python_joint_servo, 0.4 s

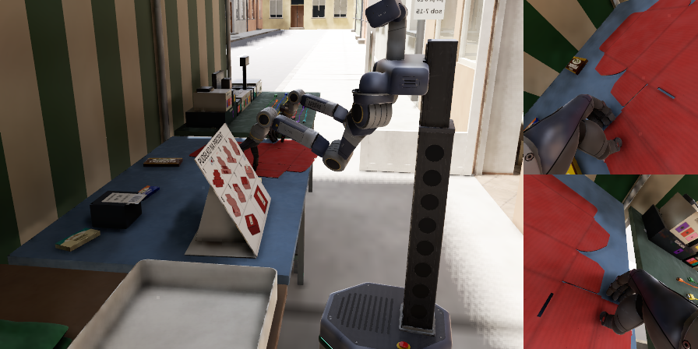R joints 57 59 -50 63 43 -73 1, 590 -479 817, -9 2 -100, 97 -21 -10, 31, tips 15 24 124, 21 71 126, 4 70 125, -12 71 122, -28 73 109. L joints -51 50 44 76 -32 -81 -6, 577 -10 817, -9 1 -100, -98 18 9, 32, tips 15 -23 125, 21 -72 125, 4 -70 125, -12 -71 122, -28 -72 109. Torso joints 491. Base. Camera -44 1736 1398, 29 -90 -31, -95 -31 -1
right.servo_j([0.990, 1.033, -0.872, 1.096, 0.743, -1.273, 0.009])
right.gripper.move(0.031)
right.move_thumb(0.015, 0.024, 0.124)
right.move_index(0.021, 0.071, 0.126)
right.move_middle(0.004, 0.070, 0.125)
right.move_ring(-0.012, 0.071, 0.122)
right.move_little(-0.028, 0.073, 0.109)
left.servo_j([-0.890, 0.876, 0.774, 1.329, -0.552, -1.406, -0.106])
left.gripper.move(0.032)
left.move_thumb(0.015, -0.023, 0.125)
left.move_index(0.021, -0.072, 0.125)
left.move_middle(0.004, -0.070, 0.125)
left.move_ring(-0.012, -0.071, 0.122)
left.move_little(-0.028, -0.072, 0.109)
torso.move(0.491)
base.move(0.000, 0.000, 0.000)

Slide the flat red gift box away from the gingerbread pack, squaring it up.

right.servo_j([0.985, 1.031, -0.876, 1.085, 0.743, -1.275, 0.007])
right.move_thumb(0.015, 0.023, 0.124)
right.move_index(0.021, 0.070, 0.125)
right.move_little(-0.027, 0.073, 0.109)
left.servo_j([-0.886, 0.876, 0.775, 1.314, -0.555, -1.406, -0.105])
left.gripper.move(0.031)
left.move_thumb(0.015, -0.023, 0.124)
left.move_index(0.021, -0.069, 0.126)
left.move_ring(-0.012, -0.070, 0.122)
left.move_little(-0.027, -0.072, 0.109)
base.move(-0.091, -0.032, 0.083)
